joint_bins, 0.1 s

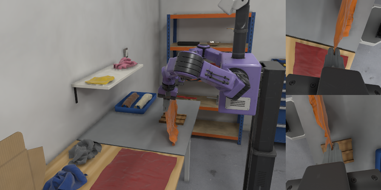R joints 104 56 79 132 -63 -90 13, 397 -128 231, 14 14 -98, 99 -3 13, 2. L joints 129 46 55 130 -58 -71 5, 398 114 236, 13 -14 -98, -99 -1 -13, 2. Torso joints 805. Base. Camera 148 1323 732, 28 -90 -32, -96 -29 -3

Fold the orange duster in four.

122 125 128 119 123 131 122 0 120 125 129 119 124 130 124 5 127 128 128 128
